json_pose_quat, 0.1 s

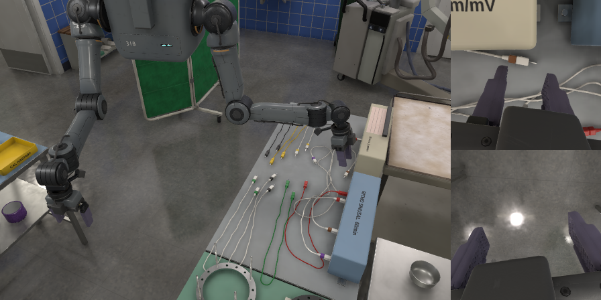R 585 -148 100, 0 0 -100, 0 -100 0, 94. L 125 740 82, 14 28 -95, 91 -42 1, 42. Base. Camera 1197 503 996, -75 -17 -65, -19 98 -3
{"right": {"position": [0.585, -0.148, 0.100], "rotation": [0.000, -1.000, 0.000, 0.000], "gripper": 0.094}, "left": {"position": [0.125, 0.740, 0.082], "rotation": [0.082, -0.831, -0.534, -0.136], "gripper": 0.042}, "base": [0.000, 0.000, 0.000]}

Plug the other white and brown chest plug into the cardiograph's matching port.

{"right": {"position": [0.585, -0.149, 0.101]}, "left": {"position": [0.116, 0.742, 0.082], "rotation": [0.083, -0.830, -0.534, -0.134]}}
